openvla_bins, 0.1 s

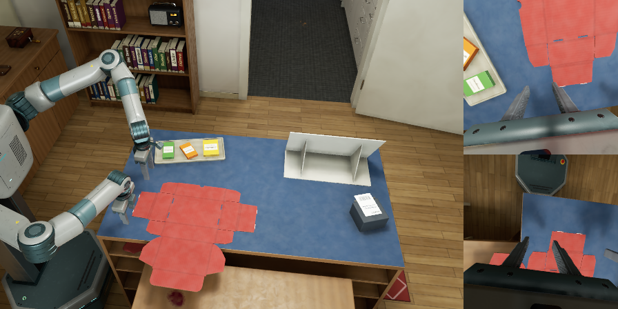R -433 251 1611, -7 59 80, 17 -79 59, 62. L -384 80 1776, -1 70 72, -15 71 -69, 60. Base. Camera 1429, 1 -70 -72

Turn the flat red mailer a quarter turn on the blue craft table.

129 128 128 126 129 127 124 128 128 128 128 128 128 119 128 128 128
